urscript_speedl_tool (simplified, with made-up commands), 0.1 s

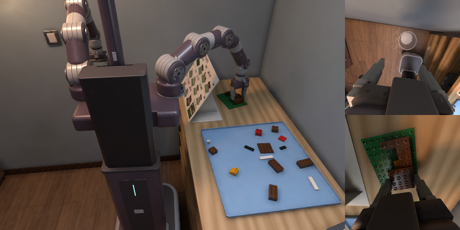R 367 841 1238, 0 100 -1, 94 0 33, 63. L -454 690 1331, 0 100 0, 100 0 3, 94. Base. Camera 886, -2 62 79, 100 4 0

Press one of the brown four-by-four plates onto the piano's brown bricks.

right: speedl(in_tool([-0.002, -0.003, 0.040, 0.05, 0.00, 0.00]), a=5)
right: rq_move(112)
left: speedl(in_tool([-0.004, -0.003, -0.001, 0.00, 0.00, 0.00]), a=5)
left: rq_move(0)
set_base([0.000, 0.000, 0.00])
